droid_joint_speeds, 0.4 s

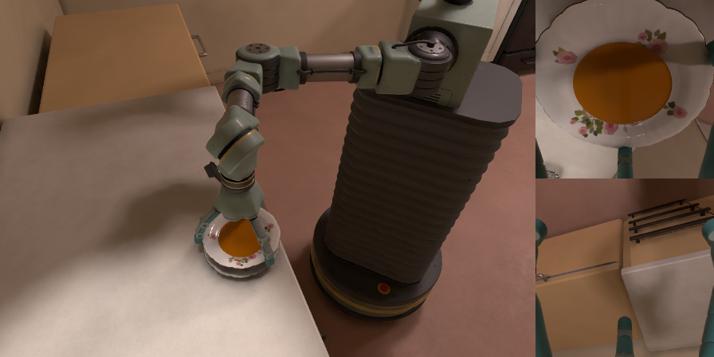R joints 123 4 -83 70 -113 138 111, 452 32 1237, 0 0 -100, 0 100 0, 142, tips 0 -82 147, 71 41 147, -71 41 147. L joints 91 25 86 92 -53 -115 19, 263 663 961, -1 0 -100, 13 -99 0, 142, tips 0 82 145, 76 -43 143, -75 -43 143. Torso joints 349. Camera 15 1051 1586, 31 -63 -71, -89 -45 1

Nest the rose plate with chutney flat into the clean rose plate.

[0.00, 0.00, 0.00, 0.00, 0.00, 0.00, 0.00, 0.00, 0.000, 0.000, 0.000, 0.000, 0.000, 0.000, 0.000, 0.000, 0.000, -0.11, 0.00, 0.11, 0.00, 0.07, 0.08, -0.04, 0.01, 0.000, 0.000, 0.000, 0.000, 0.000, 0.000, 0.000, 0.000, 0.000, 0.000]
